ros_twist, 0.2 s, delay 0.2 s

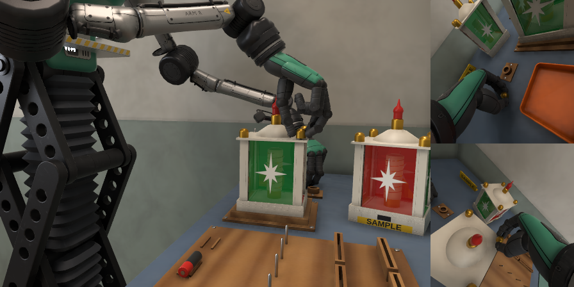R 474 28 975, 0 2 -100, 98 18 0, 13, tips 15 33 125, 23 60 125, 6 61 125, -10 40 66, -22 39 60. L 469 308 814, 0 0 -100, -77 64 0, 8, tips 15 -35 123, 24 -58 125, 6 -58 125, -10 -43 56, -22 -42 51. Base. Camera 523 -604 1028, -31 94 -13, 95 31 0

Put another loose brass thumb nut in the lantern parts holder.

right_twist: {linear: {x: -0.002, y: -0.002, z: 0.000}, angular: {x: 0.00, y: -0.01, z: 1.99}}
right_gripper: {position: 0.000}
right_thumb: {thumb_x: -0.001, thumb_y: 0.007, thumb_z: -0.004}
right_index: {index_x: -0.004, index_y: -0.009, index_z: -0.002}
right_middle: {middle_x: 0.002, middle_y: -0.005, middle_z: -0.001}
right_ring: {ring_x: 0.000, ring_y: 0.000, ring_z: -0.009}
right_little: {little_x: 0.000, little_y: 0.000, little_z: -0.006}
left_twist: {linear: {x: 0.000, y: 0.000, z: 0.000}, angular: {x: 0.00, y: 0.00, z: 0.00}}
left_gripper: {position: 0.000}
left_thumb: {thumb_x: 0.000, thumb_y: 0.000, thumb_z: 0.000}
left_index: {index_x: 0.000, index_y: 0.000, index_z: 0.000}
left_middle: {middle_x: 0.000, middle_y: 0.000, middle_z: 0.000}
left_ring: {ring_x: 0.000, ring_y: 0.000, ring_z: 0.000}
left_little: {little_x: 0.000, little_y: 0.000, little_z: 0.000}
cmd_vel: {linear: {x: 0.000, y: 0.000}, angular: {z: 0.00}}
